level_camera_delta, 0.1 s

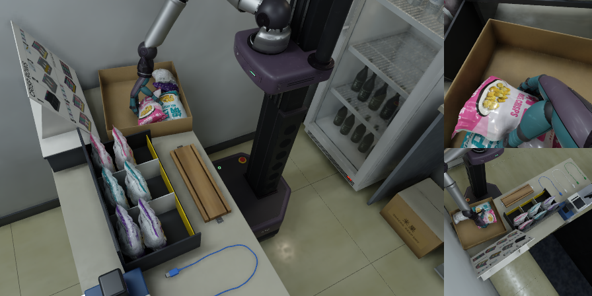R -227 1028 1029, 48 79 -37, -87 41 -26, 92, tips 15 -12 123, 21 96 125, 4 94 125, -11 101 121, -28 96 107. Base. Camera 1896, 6 77 63, 100 -8 0

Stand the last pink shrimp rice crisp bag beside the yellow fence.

R502501500500500498485t500512502i500495500m500496500r499493501l500497501 B500500500
